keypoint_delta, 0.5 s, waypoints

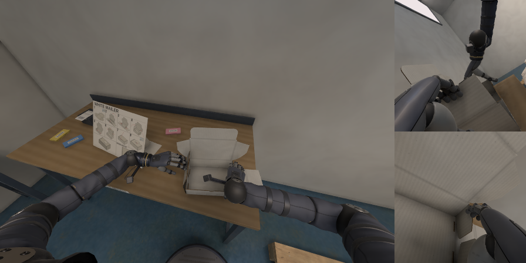R 155 615 301, 4 99 11, 36 -11 93, 96, tips 14 -34 109, 21 125 112, 4 125 113, -12 126 109, -30 121 88. L -89 566 330, 70 71 -3, -71 70 3, 63, tips 15 -9 125, 21 -86 126, 4 -88 125, -12 -90 122, -28 -92 108. Base. Head 6 43. Camera 1480, 0 69 73, 100 0 0

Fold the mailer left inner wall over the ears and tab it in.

R501505500500499499500500499t501502502i500500500m500496502r500500500l500500500 L570519497459516501483531500t500502500i500498500m500502500r500504500l500504501 B500500500
